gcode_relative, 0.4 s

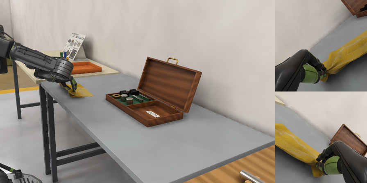R 456 -57 45, 45 -2 -89, 89 -3 45, 0, tips 17 42 124, 22 55 127, 4 51 124, -13 47 121, -27 49 109. L 460 179 45, 43 -2 -90, -90 3 -43, 0, tips 16 -41 125, 22 -54 127, 5 -50 126, -13 -47 122, -28 -49 109. Base. Camera -63 -1556 522, 53 79 -29, 84 -55 4

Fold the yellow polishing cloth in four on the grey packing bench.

T1 G91 G1 X-16.1 Y1.3 Z-15.3 A-0.4 B-2.8 C0.0 S0.0
T1 M100 (thumb) -3.9 -25.4 15.8
T1 M100 (index) 1.8 19.8 8.5
T1 M100 (middle) -0.3 12.4 4.2
T1 M100 (ring) -0.5 10.2 1.1
T1 M100 (little) -2.1 10.0 1.0
T2 G91 G1 X-15.3 Y1.1 Z-15.3 A-0.1 B-3.3 C0.0 S0.4
T2 M100 (thumb) -3.7 25.7 16.0
T2 M100 (index) 2.2 -19.0 9.0
T2 M100 (middle) -1.0 -15.2 5.0
T2 M100 (ring) 0.0 -8.7 0.0
T2 M100 (little) -1.6 -10.0 0.5
